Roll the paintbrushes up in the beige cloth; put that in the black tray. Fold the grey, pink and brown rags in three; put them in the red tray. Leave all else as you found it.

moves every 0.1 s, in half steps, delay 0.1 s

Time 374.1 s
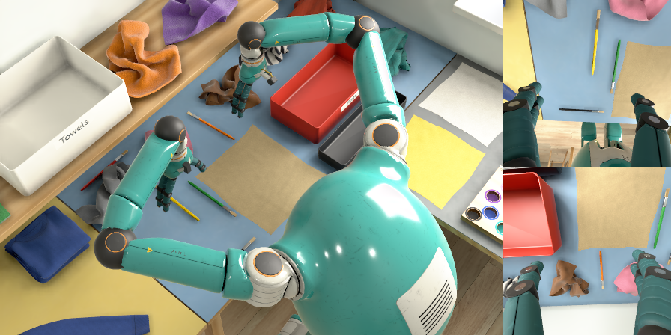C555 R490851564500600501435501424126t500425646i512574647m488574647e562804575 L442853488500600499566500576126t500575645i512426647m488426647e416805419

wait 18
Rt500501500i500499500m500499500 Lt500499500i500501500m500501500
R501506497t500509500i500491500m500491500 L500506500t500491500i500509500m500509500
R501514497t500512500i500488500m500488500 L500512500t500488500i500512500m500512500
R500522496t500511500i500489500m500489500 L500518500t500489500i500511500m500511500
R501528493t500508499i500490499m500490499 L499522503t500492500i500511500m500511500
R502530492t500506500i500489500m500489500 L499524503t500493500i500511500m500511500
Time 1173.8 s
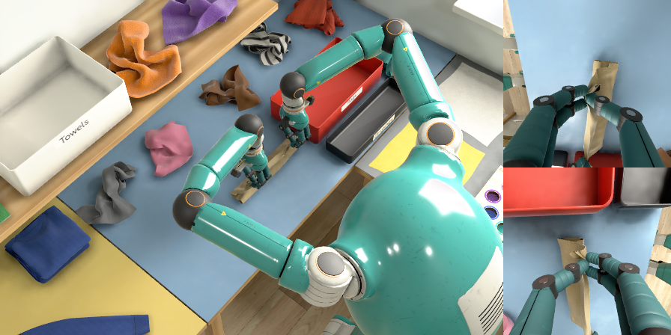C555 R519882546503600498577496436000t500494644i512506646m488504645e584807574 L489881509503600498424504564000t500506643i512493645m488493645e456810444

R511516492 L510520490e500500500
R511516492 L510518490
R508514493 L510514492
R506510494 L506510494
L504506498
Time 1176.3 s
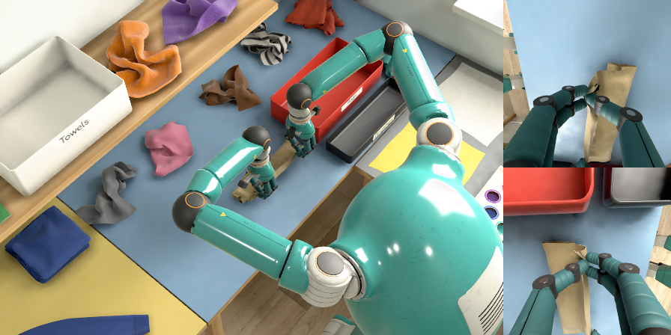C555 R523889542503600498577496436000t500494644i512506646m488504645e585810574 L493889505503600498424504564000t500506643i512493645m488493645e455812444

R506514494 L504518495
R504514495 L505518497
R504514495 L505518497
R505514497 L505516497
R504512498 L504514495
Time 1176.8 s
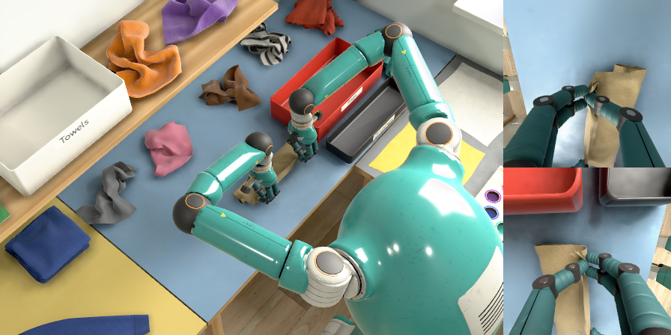C555 R524893541503600498577496436000t500494644i512506646m488504645e585812575 L494894504504600498423504564000t500506643i512493645m488493645e455815444

R502508499 L503510496
R501504497
hold
hold
hold
hold
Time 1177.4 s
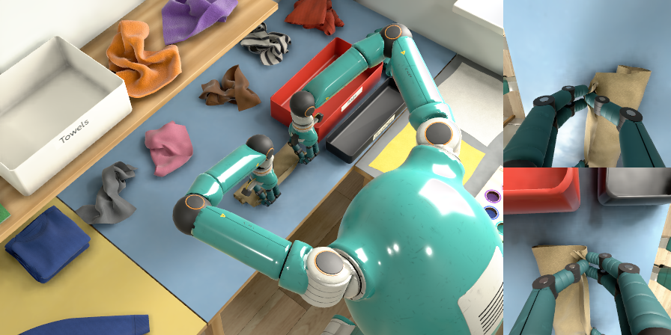C555 R525894540503600498577496436000t500494644i512506646m488504645e585812575 L495895504504600498424504564000t500506643i512493645m488493645e455815444

hold
Ri500494497 L502500499
R504500498t500502499i500498499m500500499 L504502498t500499499i500501499m500501499
R505502497t500495501i500504500m500506501 L505502497t500505502i500496501m500496501
R507502496t500493502i500506501m500508502 L507502496t500509502i500493501m500493501
R507500496t500489502i500510501m500511502 L506500494t500511502i500491501m500491501
R506500494t500494501i500506501m500506501 L506500494t500506501i500494501m500494501
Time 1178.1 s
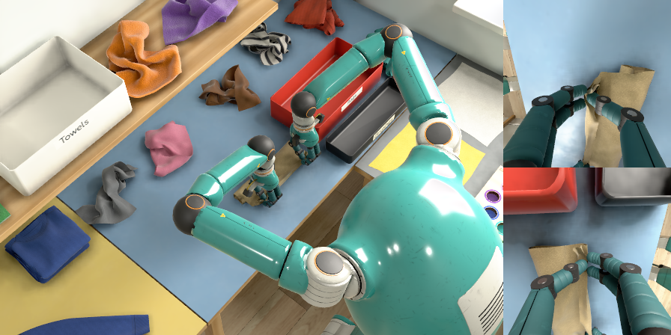C555 R526894540503600498577496436004t500489645i512510646m488509646e586812575 L496895503503600498424504564006t500512645i512489646m488489646e455815444

R508500493t500495500i500505500m500506500 L506500494t500504501i500496501m500496501
R508500493t500497500i500503500 L506500494t500503500i500497500m500497500
R506500494t500497500m500503500 L506500494i500498500
R506500494t500497500i500503500m500503500 L506500494t500502500i500497500m500498500
R506500494i500502500m500502500e503492501 L506500494i500498500m500498500
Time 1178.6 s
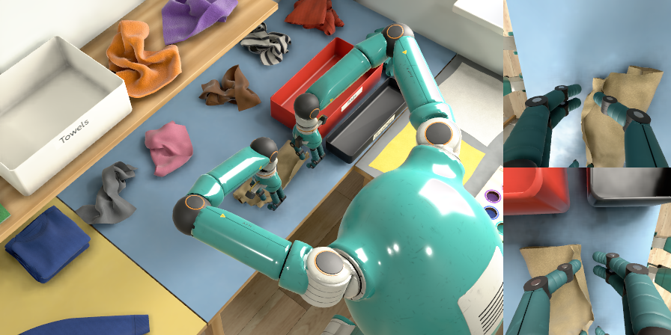C555 R527894538503600498577496436018t500482646i512517647m488517647e587812575 L498895502503600498424504564018t500519645i512483646m488483647e455815444

R506500494i500502500 L506500494t500501500
R505500497m500501500 L506500494i500499500
R504500498
L502500499
hold
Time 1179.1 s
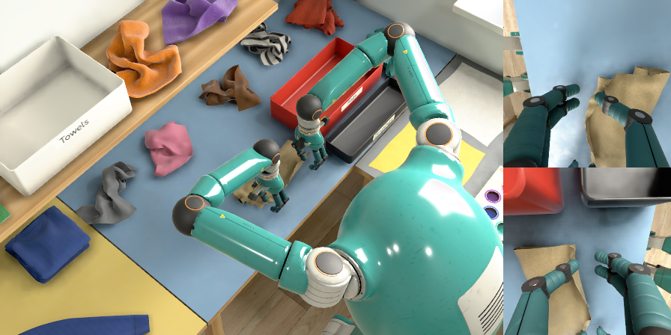C555 R529895537503600498577496436022t500480645i512519647m488519647e587811575 L499895500503600498424504564021t500520646i512481646m488481647e455815444

hold
hold
hold
hold
R503494496t500499500 L502496499t500501500m500499500
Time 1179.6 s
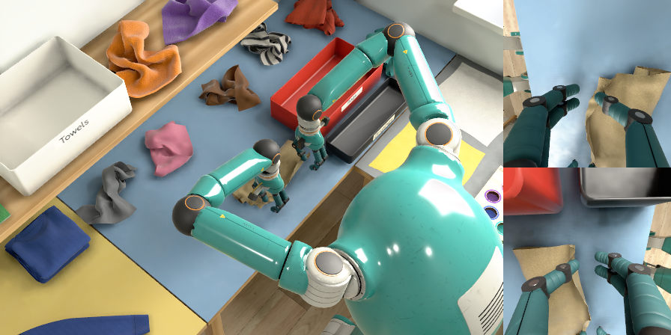C555 R529895537503600498577496436022t500480645i512519647m488519647e587812575 L499895500503600498424504564021t500520646i512481646m488481647e455815444

R504488495t500498500i500502500m500502500 L505490497t500502500i500498500m500498500
R504482495 L504482495
R503478496t500497500i500503500m500503500 L503476496t500503500i500497500m500497500
R498476496 L498474501
R492476498t500497500i500503500m500503500 L496476505t500503500i500497500m500497500
